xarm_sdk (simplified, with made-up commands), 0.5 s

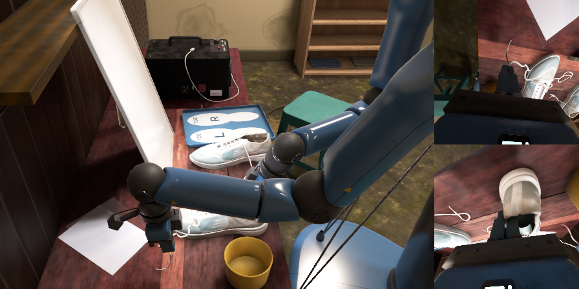R 394 14 57, 42 6 -91, -12 99 1, 8. L 535 249 110, -7 -13 -99, 31 -95 11, 0. Base. Camera 293 772 825, 19 -78 -60, -97 -25 1
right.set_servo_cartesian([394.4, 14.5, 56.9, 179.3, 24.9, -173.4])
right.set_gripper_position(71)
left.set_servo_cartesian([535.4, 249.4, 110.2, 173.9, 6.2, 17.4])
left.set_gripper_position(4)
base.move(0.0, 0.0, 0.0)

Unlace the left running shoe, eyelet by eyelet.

right.set_servo_cartesian([394.2, 13.6, 53.6, 179.2, 24.7, -173.4])
right.set_gripper_position(0)
left.set_servo_cartesian([538.1, 259.8, 32.3, 175.2, 5.2, 19.7])
left.set_gripper_position(0)
base.move(0.1, 0.0, 0.0)
